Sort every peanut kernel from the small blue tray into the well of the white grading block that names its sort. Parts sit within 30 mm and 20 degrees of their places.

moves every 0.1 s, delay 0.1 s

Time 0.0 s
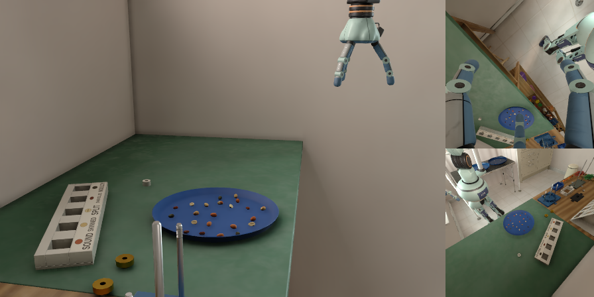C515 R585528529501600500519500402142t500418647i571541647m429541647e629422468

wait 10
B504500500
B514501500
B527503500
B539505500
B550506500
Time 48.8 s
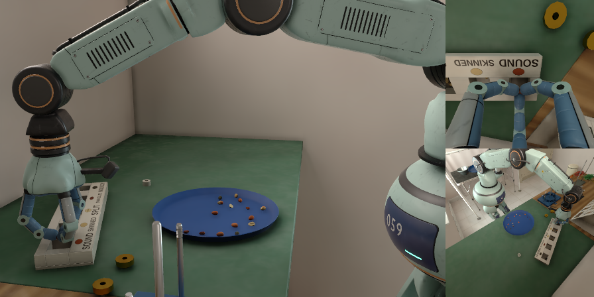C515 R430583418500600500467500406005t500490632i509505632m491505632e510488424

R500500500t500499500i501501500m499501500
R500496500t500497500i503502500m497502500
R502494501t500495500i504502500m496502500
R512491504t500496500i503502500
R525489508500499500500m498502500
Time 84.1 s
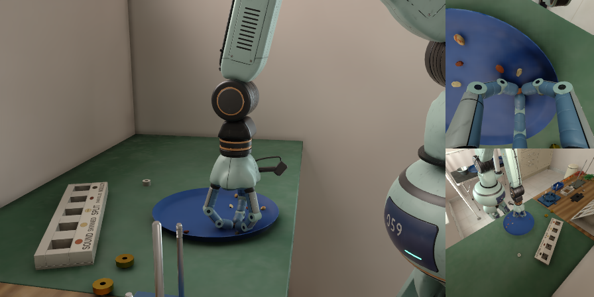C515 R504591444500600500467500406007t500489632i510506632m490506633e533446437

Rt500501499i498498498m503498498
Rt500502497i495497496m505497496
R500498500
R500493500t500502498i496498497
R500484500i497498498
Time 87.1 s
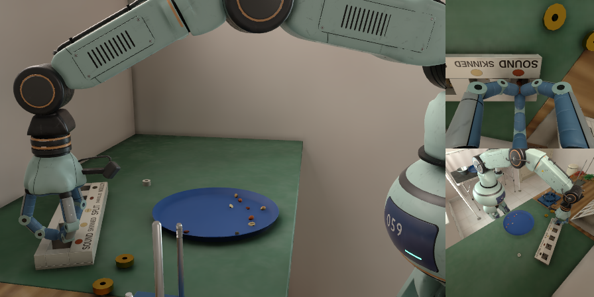C515 R430583418500600500467500406005t500490632i509505632m492505632e511487424

hold
R500503500
R500505500t500502499i498498498m503498498
Rt500501499i499499499m501499499
R499500500t500499500i501501500m499501500
R500497500t500497500i503502500m497502500
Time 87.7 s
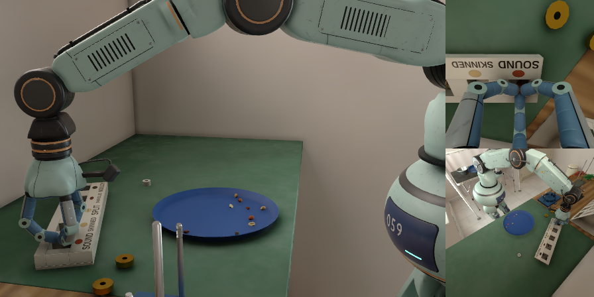C515 R430584418500600500467500406005t500489632i509505632m492505632e510488424

R502494501t500496500i503502500m496502500
R512491508500499500500
R523490517500498500500i502501500m497501500
R534491525500497500500i502501500
R540494529500497499500t500499501i501501501
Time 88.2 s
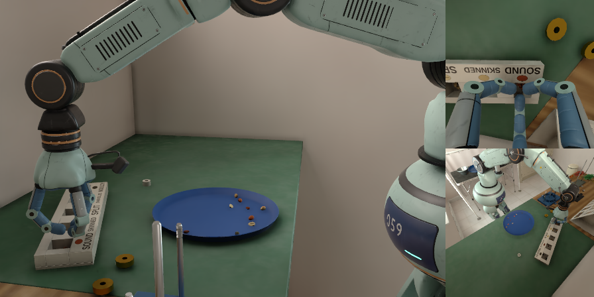C515 R435581421499600500468500405013t500485632i512507632m488507632e513479425

R542497530500497499500
R543498531500497500500
R543499531500496500500
R543500531500496499500
R543500531500497499500
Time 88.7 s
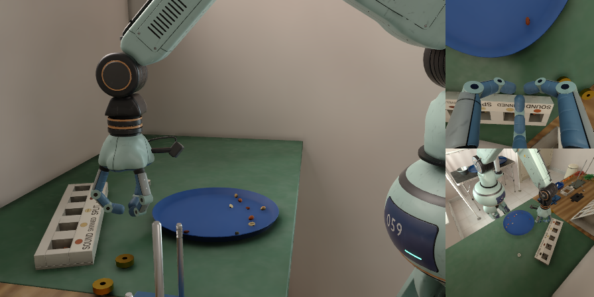C515 R458579438499600500474499403015t500484633i513508633m487507632e523458433

R542500530501497499500
R542500530501496499500
R542501530500496499500
R543502531500497499500
R542504531501497499500
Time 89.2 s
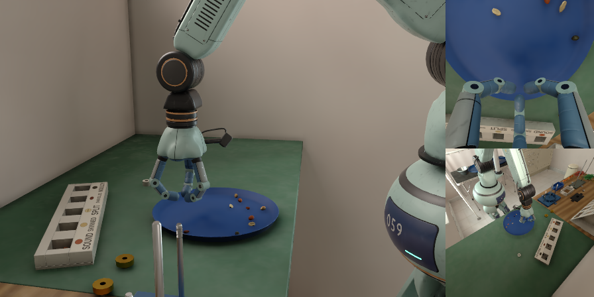C515 R481579454499600499481499402015t500484633i513508633m486507632e532447441

R540507529501497499500
R537510527501497499500
R527512520500498500500
R516512512500499500500
R508507505
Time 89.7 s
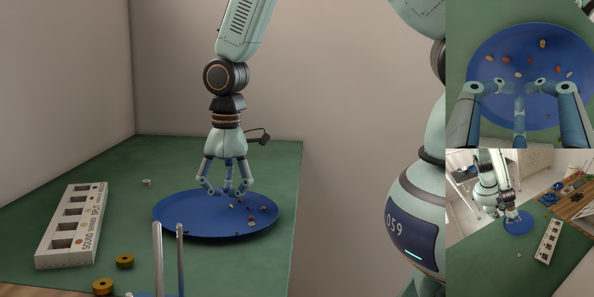C515 R501583468499600500486499401015t500484633i513508633m486507632e537444450

R503503501
hold
R500500500
R500501500
R500508500500498500500
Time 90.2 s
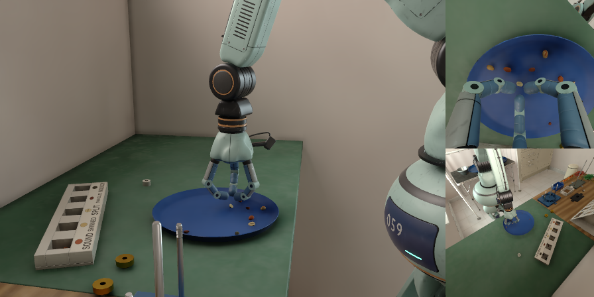C515 R503585470500600500486500401015t500484633i513508633m486507632e537445451

R500515499500497500500
R499514499
R499509500
hold
R500501500
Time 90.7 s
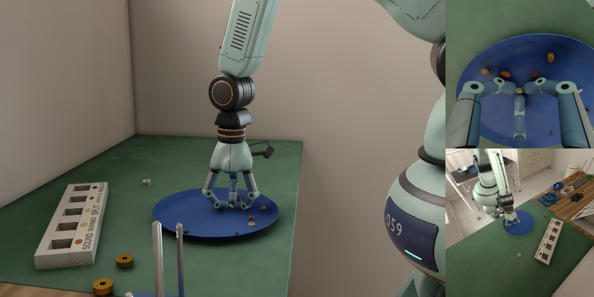C515 R503591469500600500489500401015t500484633i513508633m486507632e533448452

Rt500505500i496497500m504498500
hold
R500501500t500505500i496497500m504498500
Rt500505500i496497500m504498500
Rt500504500i496497500m504498500
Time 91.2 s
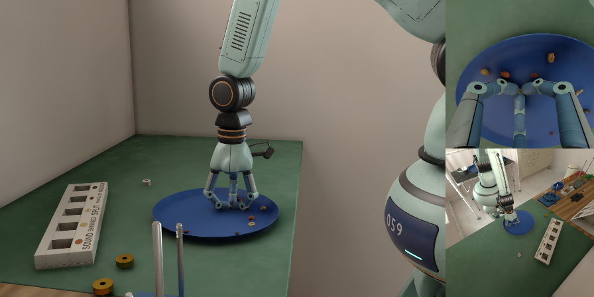C515 R503591469500600500489500401007t500489632i510506633m490506632e533448452

Rt500499500i496497500m500500501
Rt500500499i498499498m502499498
hold
hold
R499498500
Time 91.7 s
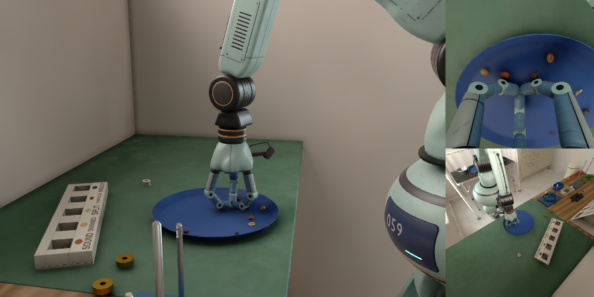C515 R503591469500600500489500401004t500490632i509505632m491505632e533448452

R500493500i498499499m501500500
R500484500
R500479500
R501485500
hold
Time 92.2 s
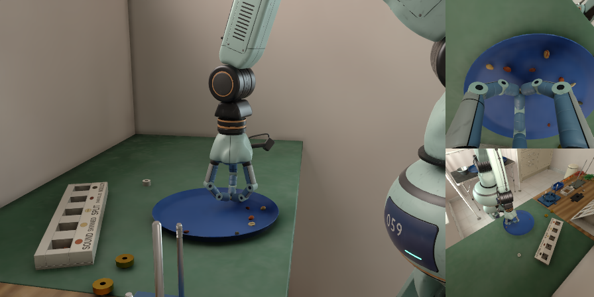C515 R503585469499600500489500401004t500491632i509505633m491505632e537444451

hold
hold
R489494498500501500500
R476489495500502501500
R462489491500503501500
